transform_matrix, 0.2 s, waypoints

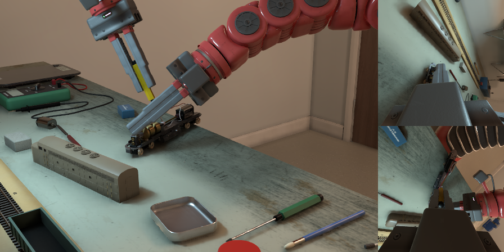R 593 -257 947, -21 39 -90, -62 66 43, 10. L 654 -185 899, 79 -22 -57, 43 -45 78, 0. Camera 991 447 1140, -54 -78 -32, -82 58 -3
right matrix: -0.755 -0.621 -0.211 0.593 -0.647 0.655 0.389 -0.257 -0.103 0.431 -0.897 0.947; gripper: 0.010
left matrix: 0.430 0.435 0.791 0.654 0.865 -0.449 -0.224 -0.185 0.258 0.781 -0.569 0.899; gripper: 0.000

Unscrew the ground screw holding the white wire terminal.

right matrix: -0.754 -0.623 -0.207 0.592 -0.648 0.656 0.388 -0.257 -0.106 0.427 -0.898 0.946; gripper: 0.001
left matrix: 0.431 0.438 0.789 0.654 0.865 -0.449 -0.223 -0.185 0.257 0.779 -0.573 0.898
